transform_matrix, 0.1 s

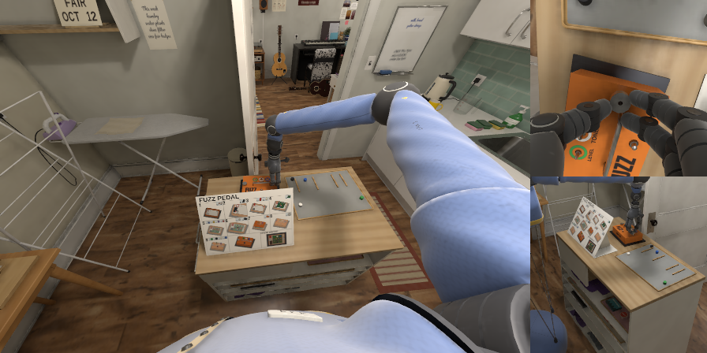R 819 -149 96, -2 0 -100, -100 -7 2, 16, tips 0 -20 176, 15 22 179, -15 14 176. Base. Camera 139 -16 868, 68 -9 -73, -13 -99 0
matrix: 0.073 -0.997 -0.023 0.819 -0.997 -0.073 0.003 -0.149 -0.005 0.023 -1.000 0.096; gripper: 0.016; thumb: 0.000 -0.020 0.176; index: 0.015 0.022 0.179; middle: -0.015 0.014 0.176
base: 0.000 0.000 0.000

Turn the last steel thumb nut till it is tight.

matrix: 0.074 -0.997 -0.022 0.820 -0.997 -0.075 0.003 -0.149 -0.005 0.022 -1.000 0.093; gripper: 0.001; thumb: 0.000 -0.014 0.175; index: 0.015 0.011 0.176
